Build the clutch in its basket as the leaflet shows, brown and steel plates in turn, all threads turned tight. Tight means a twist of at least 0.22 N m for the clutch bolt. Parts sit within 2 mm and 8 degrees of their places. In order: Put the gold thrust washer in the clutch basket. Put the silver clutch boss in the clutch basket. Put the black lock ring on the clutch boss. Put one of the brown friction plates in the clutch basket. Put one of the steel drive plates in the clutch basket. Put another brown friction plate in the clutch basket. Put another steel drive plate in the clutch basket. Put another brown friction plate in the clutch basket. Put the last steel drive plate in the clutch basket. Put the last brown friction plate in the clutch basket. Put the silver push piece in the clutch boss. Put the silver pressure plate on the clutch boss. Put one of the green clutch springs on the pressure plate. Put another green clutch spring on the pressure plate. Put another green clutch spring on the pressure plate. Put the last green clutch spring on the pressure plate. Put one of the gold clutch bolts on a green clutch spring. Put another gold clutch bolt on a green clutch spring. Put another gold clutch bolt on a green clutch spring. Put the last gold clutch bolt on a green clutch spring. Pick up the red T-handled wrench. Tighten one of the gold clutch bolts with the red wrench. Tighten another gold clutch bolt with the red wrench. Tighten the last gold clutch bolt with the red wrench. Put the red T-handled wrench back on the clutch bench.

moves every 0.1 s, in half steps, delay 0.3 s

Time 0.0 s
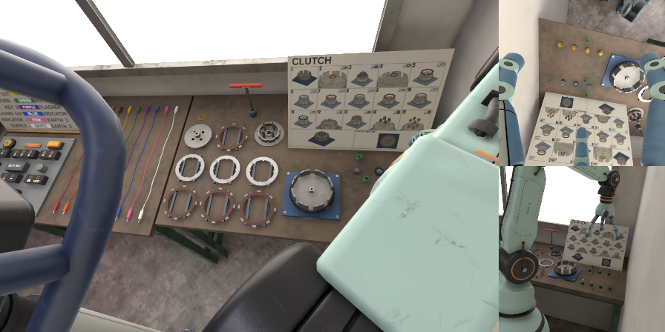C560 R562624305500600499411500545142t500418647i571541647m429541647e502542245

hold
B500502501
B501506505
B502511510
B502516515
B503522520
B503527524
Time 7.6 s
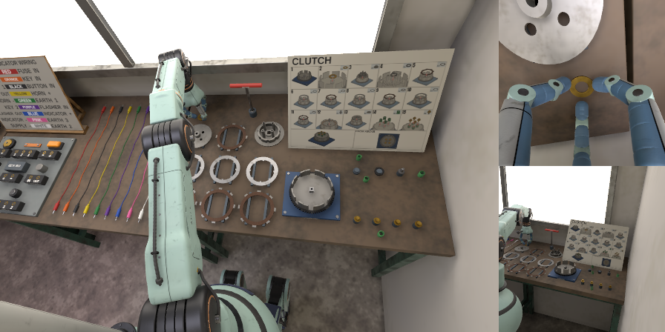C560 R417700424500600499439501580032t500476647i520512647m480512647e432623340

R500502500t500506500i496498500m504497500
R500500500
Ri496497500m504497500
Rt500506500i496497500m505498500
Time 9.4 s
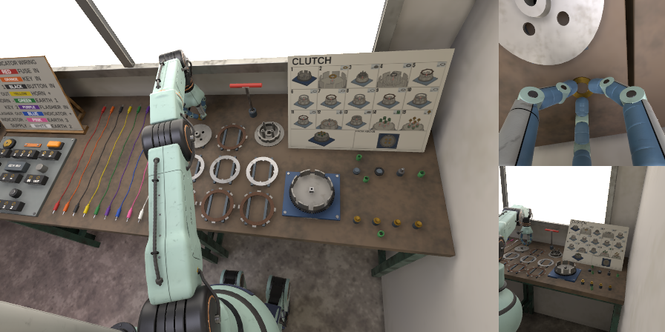C560 R417700424500600499439501580017t500485647i516509647m485509647e432623340

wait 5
R500500500
R500496500
R500492500t500503499i496498498
R500484500t500498503i503501504m498501503
R502478499m498501504
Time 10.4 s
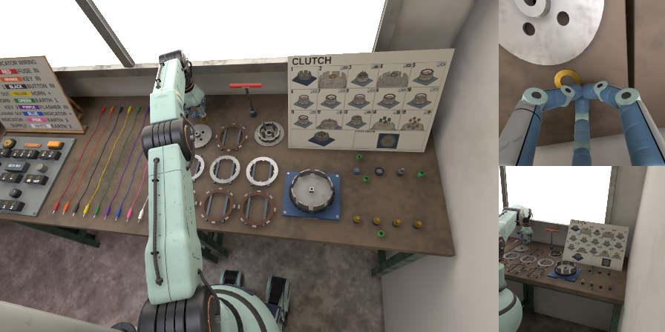C560 R417700424500600499439501580000t500492643i507504643m493504643e432623340

R512470489i501501503
R526464477t500501500i499499500m501499500
R535466467t500506498i493496496m507496496
R524482478t500500501i499500500m501500500
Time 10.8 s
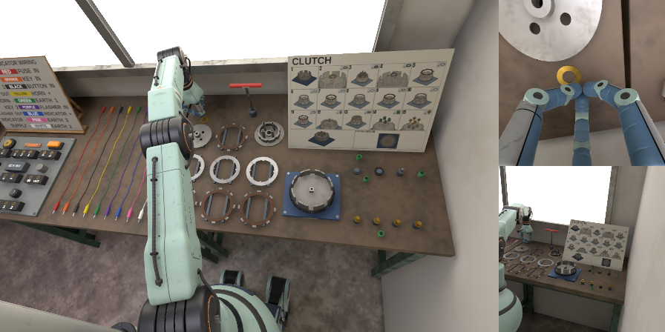C560 R418696423500600499439501580004t500491646i509505646m491505646e432621339

Rt500499501m499500501
R500502500
Rt500499500
hold
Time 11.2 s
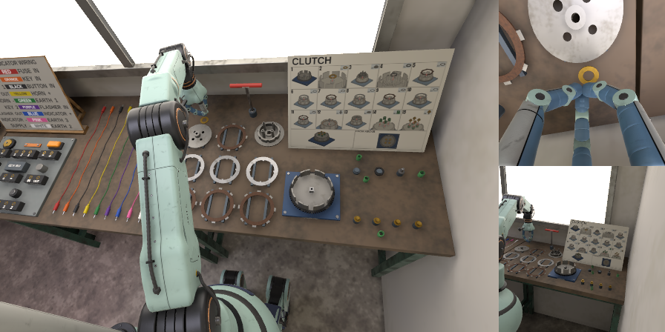C560 R423691418500600499439500580001t500492646i508505646m493505646e435604336

R500500500500498500500t500493500i506503500m494504500
R496500502500492500500t500485500i513507500m488508500
R494498501500486500500m488507500
R493498499500480500500
R492498502500476500500
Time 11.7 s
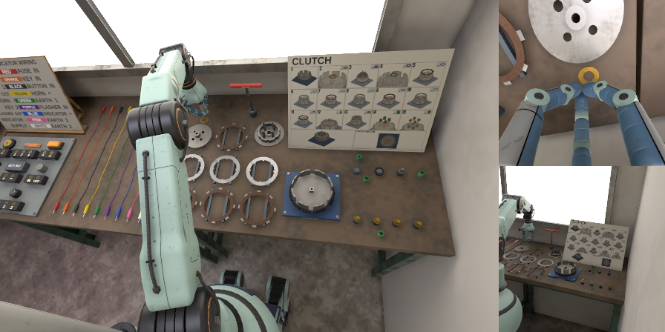C560 R423691418500600499439501579005t500489647i509505646m491505647e435604336

R492498502500480500500
R494500501500486500500
R497500499500492500500
hold
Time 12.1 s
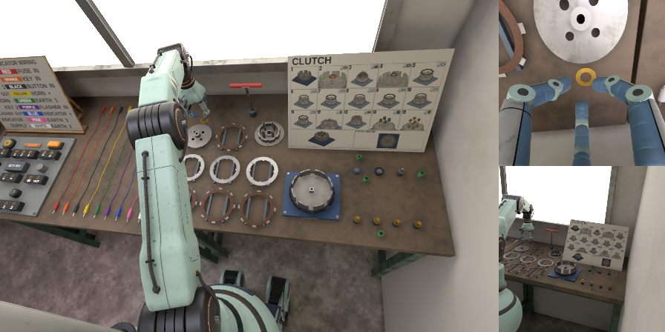C560 R422691419500600499428501570031t500476647i520512646m480512647e435605336

hold
R499514503
R497530504
R497540504
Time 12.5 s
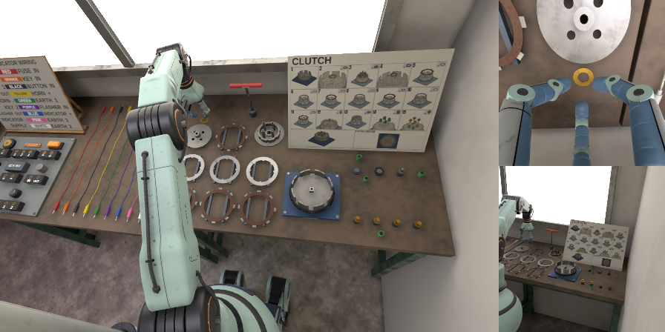C560 R421691419500600499424501565032t500476647i521512646m479512647e434605336

R499538503
R500530500
R500518500
R500508500
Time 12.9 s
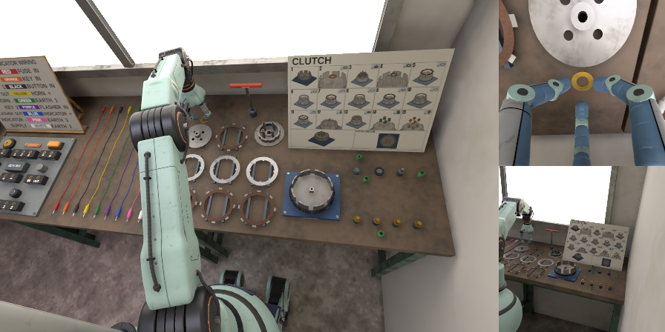C560 R420696419500600499424501565032t500476647i521512646m479512647e434609337

hold
hold
R500500500t500505500i496498500m504498500
hold
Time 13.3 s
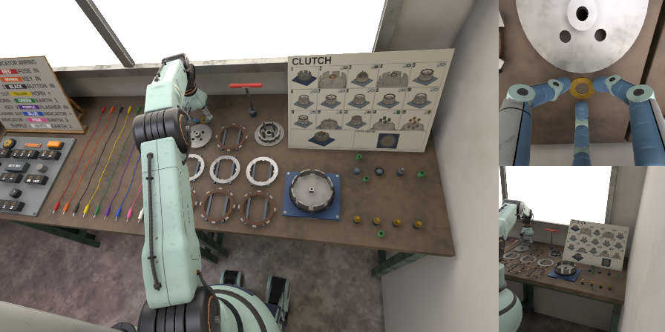C560 R420700419500600499424501565032t500476647i521512646m479512646e434611338

R500498500t500505500i496498500
Rt500505500i496498500m504498500
Rt500505500i496498500m504498500
Rt500505500i496497500m504498500
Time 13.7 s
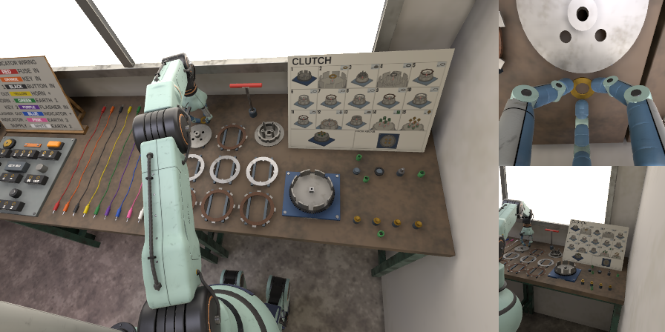C560 R420700419500600499424501565027t500479647i519511646m481511647e434611338

Rt500505500i496497500m504497500
Rt500502498i497498498m503498498
Rt500506497i493496496m507496496
Rt500509495i489493493m511493493
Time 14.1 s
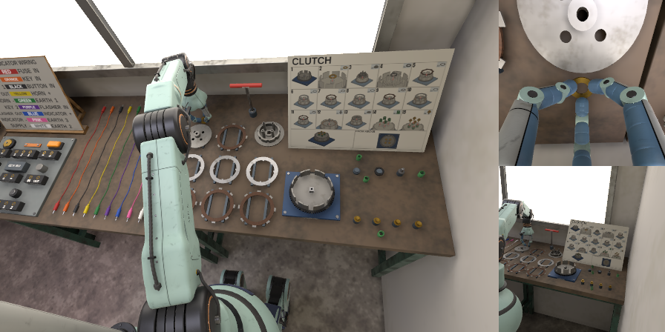C560 R420700419500600499424501565018t500484647i515509647m485509647e434611338

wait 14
R500496500
R500492500
R500486500
R502478499
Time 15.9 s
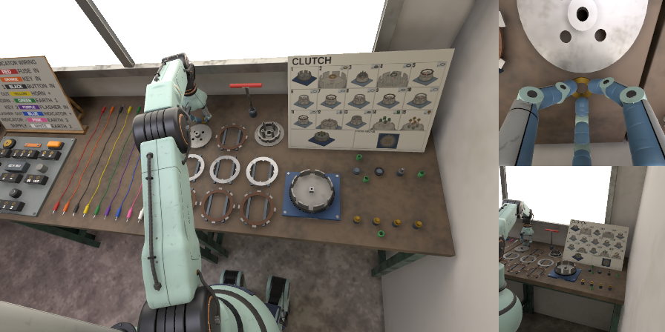C560 R420700419500600499424501565018t500484647i515509647m485509647e434611338

R510470490
R524466478
R544462460
R562464443
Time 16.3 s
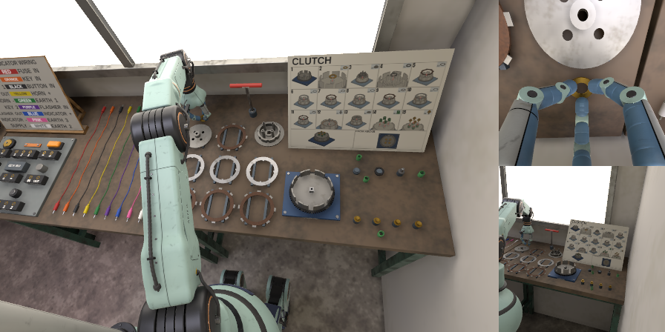C560 R421696419500600499424501565018t500484647i515509647m485509647e434609337

R573468433
R575474429
R575478429
R576480431
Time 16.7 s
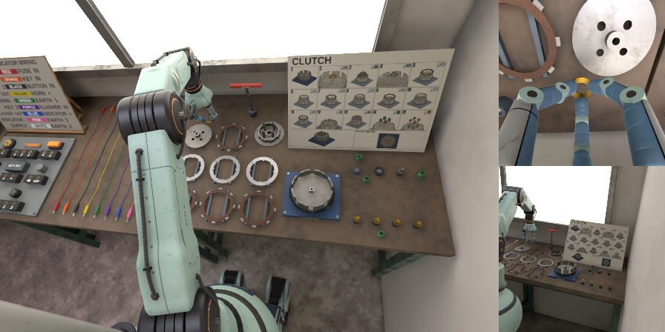C560 R431688409500600500424500565018t500484647i515509647m485509647e439593332

R576482431497502499500
R576484431
R576486431
R578488430
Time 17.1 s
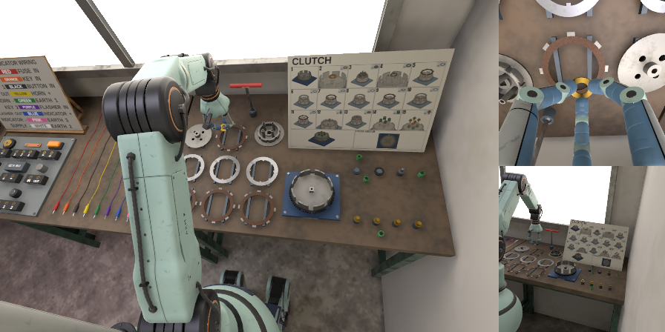C560 R448684394500600500424500565018t500484647i515509647m485509647e447576322

R576490431
R576490431
R577492428
R577494428
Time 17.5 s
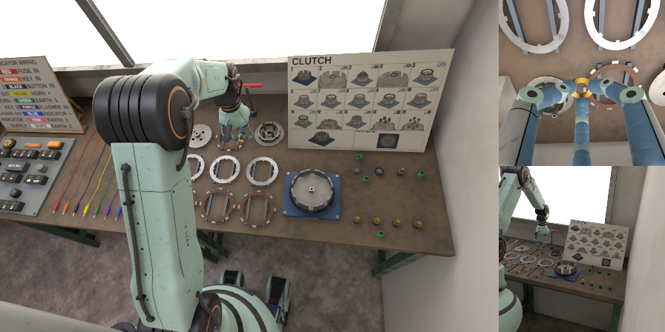C560 R464681379500600499424500565018t500484647i515509647m485509647e454565312

R576496431
R576496431499502498500
R578498430
R577500428
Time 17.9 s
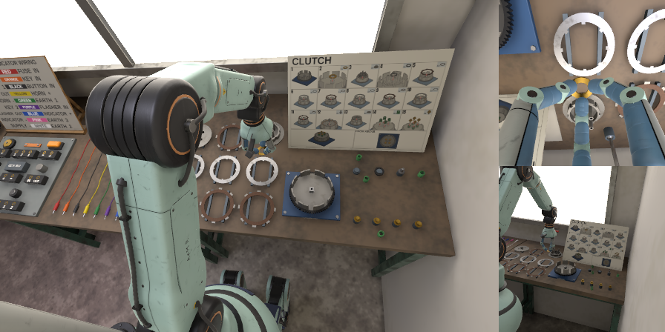C560 R481679363499600499424500565018t500484647i515509647m485509647e460559303

R576504431
R574508432
R572514435
R564518442
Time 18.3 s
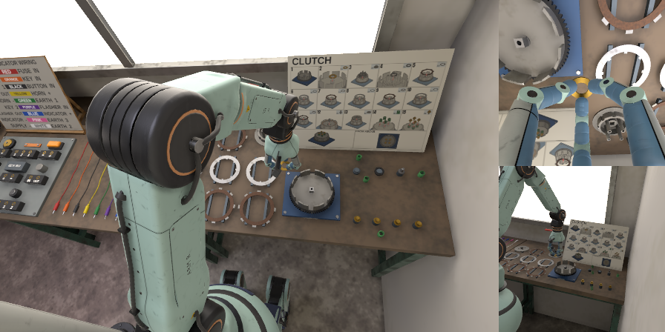C560 R496679350499600499425500566018t500484647i515509647m485509647e466555296

R543524458
R524524478
R509516491
hold
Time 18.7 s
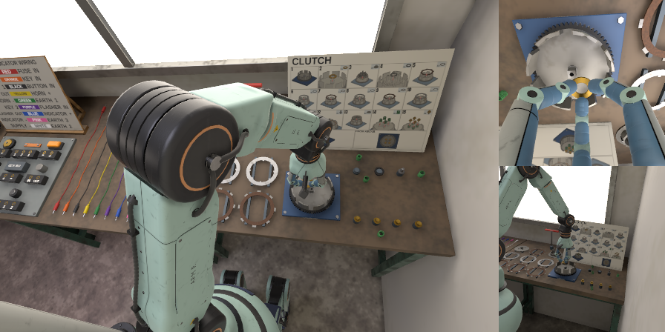C560 R512682334499600499425500566018t500484647i515509647m485509647e472555292

R500500500
hold
hold
R500504500
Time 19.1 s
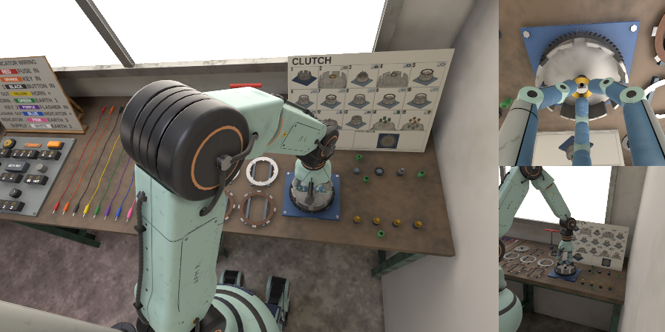C560 R514685332500600499425500566018t500484647i515509647m485509647e475556293

R500510500
R500514500
R500514500
hold
R500502500
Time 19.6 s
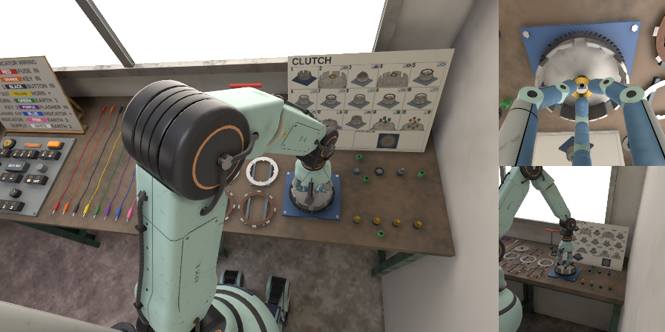C560 R514686333500600499425501566018t500484647i515509647m485509647e475556293

hold
hold
R502512499
R502522499
R500516500
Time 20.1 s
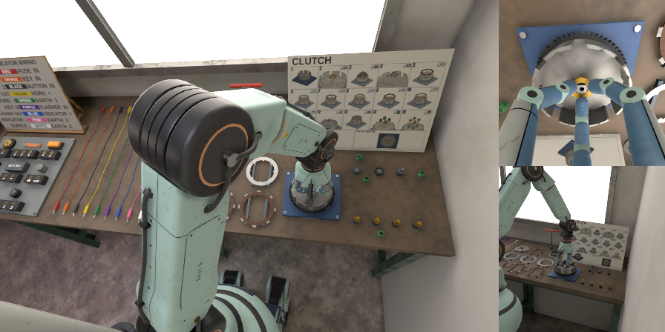C560 R514688333500600499425501566018t500484647i515509647m485509647e476557294

hold
hold
R500502500t500508496i490494494m510494494
Rt500502498i495497497m504497497
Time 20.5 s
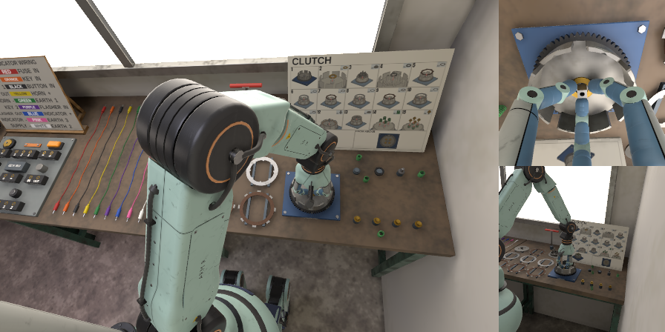C560 R514691332500600499425501566018t500484647i515509647m485509647e477558296

Rt500496499i501501499m498501499
Rt500494500i504502500m496502500
Rt500493501m495503501
Rt500496501m497502501
Rt500499500
hold
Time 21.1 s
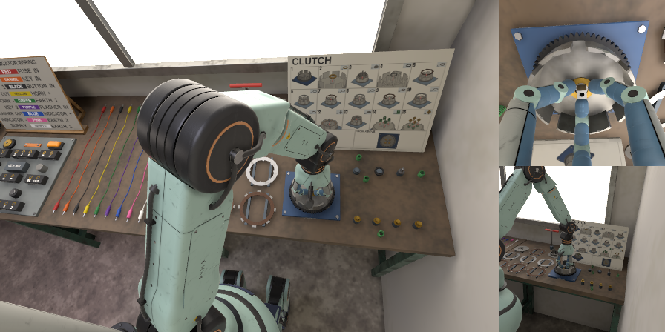C560 R514691332500600499425501566019t500483646i516509646m485509646e477559296

hold
R500482500t500488500i510506500m490506500
R497462504t500476500i520512500m479512500
R489452522501502502500t500472500i524514500m475514500
R477452545
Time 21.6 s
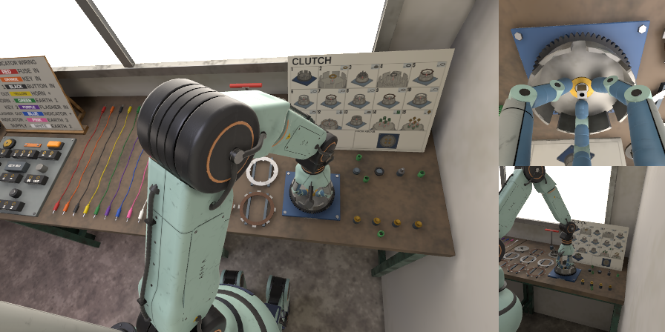C560 R514691332500600499425501566028t500478646i519511646m481511647e477559296

R468462566500504500500
R461476578500508500500
R459486584500510500500i502501500
R459492584500510500500
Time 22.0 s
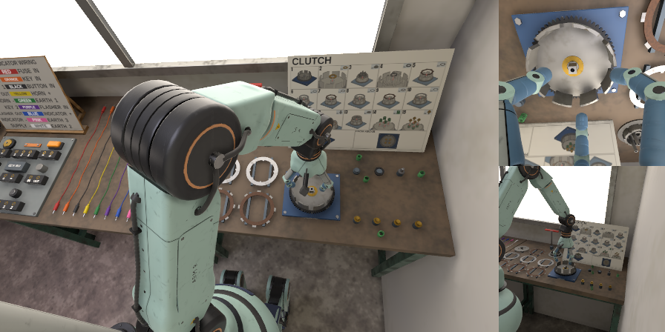C560 R511680339500600499426500567083t500449647i542524647m457524647e473555293

R459496584501508502500
R458500582501508502500
R458504585501510502500
R458506585501510502500
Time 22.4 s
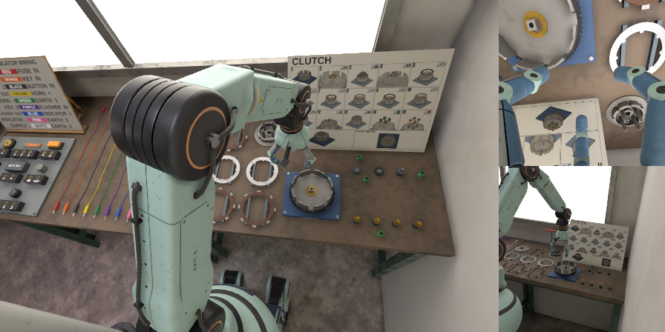C560 R502678357500600498431501572087t500448647i545526647m455526647e469558299

R459508584502508499500
R458510582502508499500
R461514578501508502500
R466518571501506502500
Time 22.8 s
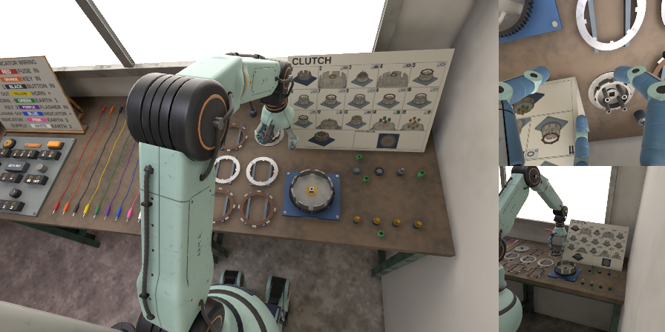C560 R493678375499600498436501577088t500448647i545526647m455526647e467565308

R474520553
R482520533
R492512514
hold
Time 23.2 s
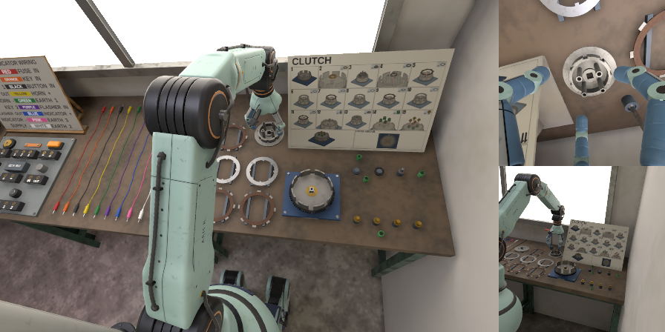C560 R485682392499600498440501580088t500448647i545526647m455526647e465575319

hold
hold
R502516499
R502534499502498499500
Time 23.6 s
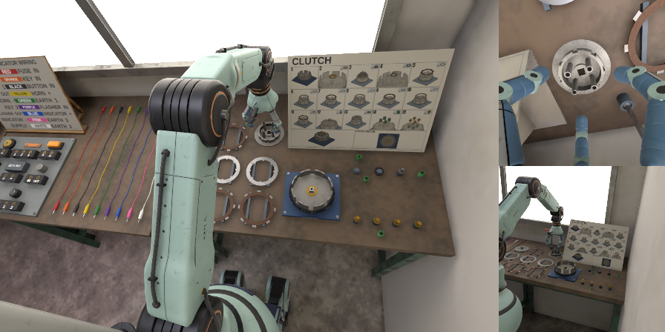C560 R483684394499600499440501580088t500448647i545526647m455526647e464579322

R500548500
R500550500
R499546498
R500534500
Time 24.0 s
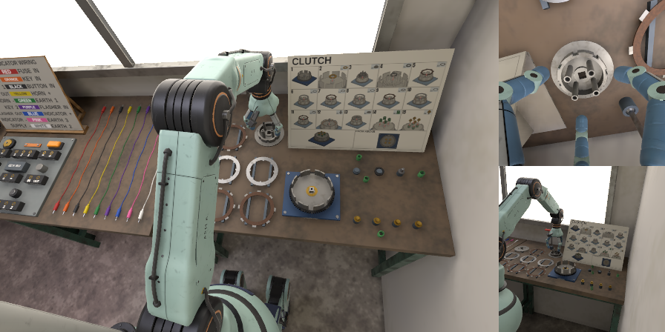C560 R484689394500600499439500579088t500448647i545526647m455526647e465580323

R500518500
hold
hold
Rt500506500i495497500m505497500
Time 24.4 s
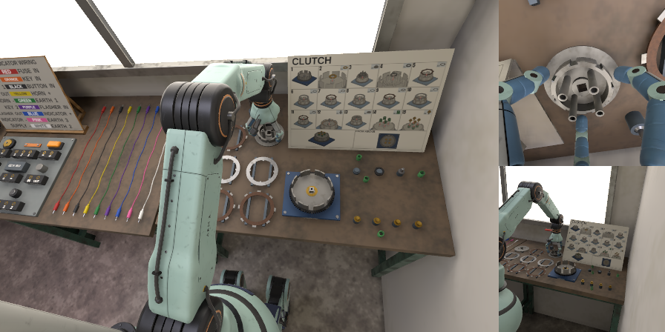C560 R484697394500600499439500579088t500448647i545526647m455526647e465584325

Rt500512500i490494500m510494500
Rt500512500i490494500m510494500
Rt500501500i499499500m501500500
Rt500506498i491495498m508495498
Rt500512497i482490496m517490496
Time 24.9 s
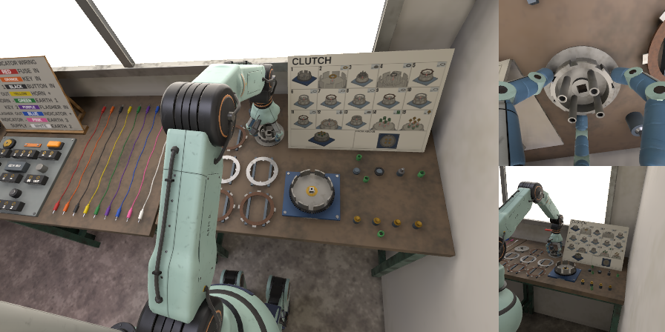C560 R484698394500600499439500579078t500454647i541524647m459523647e465585326

Rt500517496i477487494m522487494
R500500500
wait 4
R500496500
R501478497
R500454491
R501430477
R503416460
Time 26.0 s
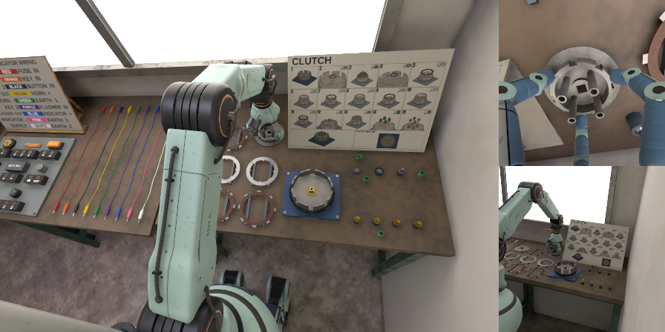C560 R484697394500600499439500579075t500455646i540523646m460522646e465585326

R506420440
R510434424
R520450412498502501500
R528464405
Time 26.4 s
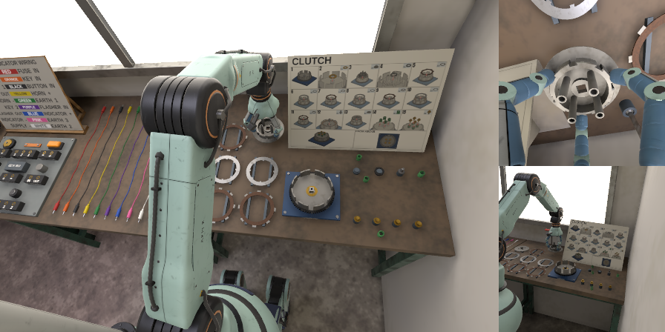C560 R484684389500600500439500579075t500455646i540523646m460522646e464574319

R536478403
R541488404
R547498408
R553504409
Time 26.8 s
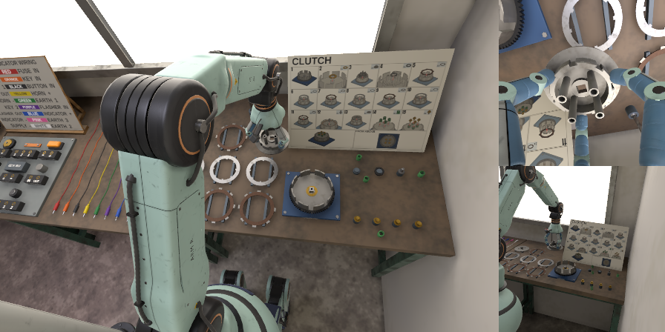C560 R489672369499600500440500580075t500455646i540523646m460522646e463560304

R558512414499500498500
R562518418
R562522430
R560524442
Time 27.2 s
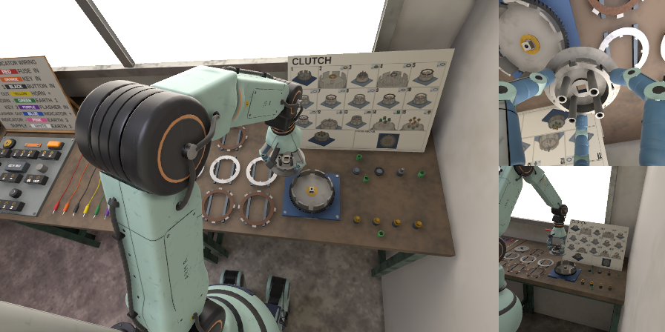C560 R499672349499600500440499580075t500455646i540523646m460522646e465553293

R544524460
R527520478
R511512492
R503504496
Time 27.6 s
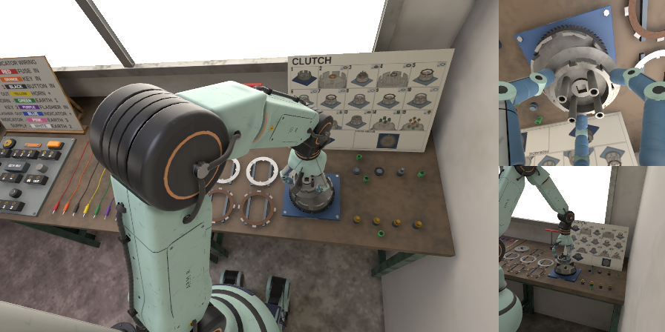C560 R512677334499600500440499580075t500455646i540523646m460522646e470552289

hold
Rt500516497i479487495m522489495
hold
R500502500
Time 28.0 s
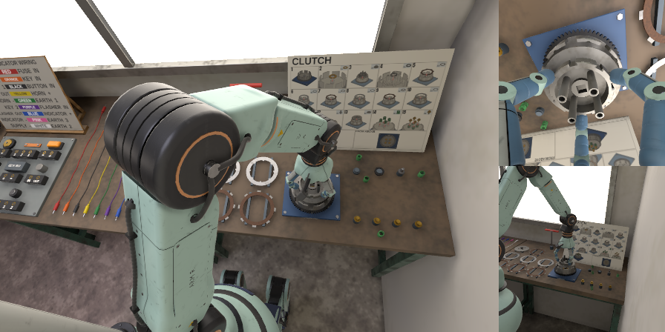C560 R514680332500600500440500580075t500455646i540523646m460522646e472553290

R498506501498502501500
R498516501
R500522500
R501524497
R499522498
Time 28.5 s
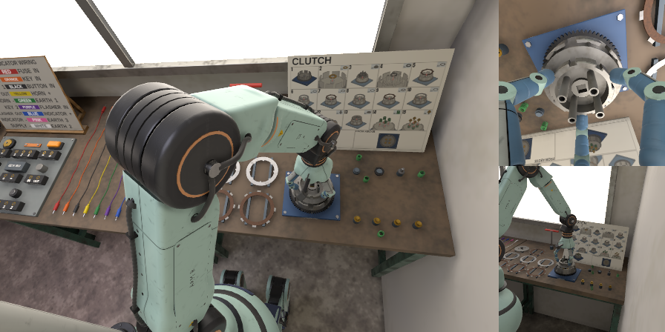C560 R514680332499600499440500580075t500455646i540523646m461523646e473554290

R500512500
hold
hold
Rt500512498i483491496m515491496
